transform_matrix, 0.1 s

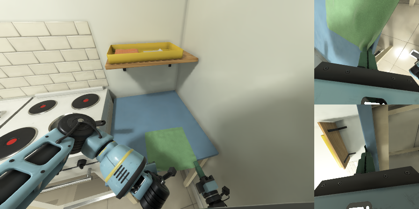R 363 -220 803, 98 20 -1, 0 -2 -100, 2. L 339 18 822, 58 8 -81, -80 -16 -58, 2. Base. Head -3 40. Camera 153 -4 1403, 76 -4 -64, -5 -100 0
right matrix: 0.196 -0.005 0.981 0.363 -0.980 -0.020 0.196 -0.220 0.018 -1.000 -0.008 0.803; gripper: 0.002
left matrix: 0.177 -0.798 0.576 0.339 -0.984 -0.160 0.080 0.018 0.029 -0.580 -0.814 0.822; gripper: 0.002
base: 0.000 0.000 0.000
head: -0.048 0.700

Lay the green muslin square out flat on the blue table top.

right matrix: 0.196 -0.004 0.981 0.363 -0.980 -0.020 0.196 -0.220 0.019 -1.000 -0.008 0.803
left matrix: 0.176 -0.777 0.604 0.337 -0.984 -0.156 0.086 0.017 0.028 -0.609 -0.792 0.821; gripper: 0.000
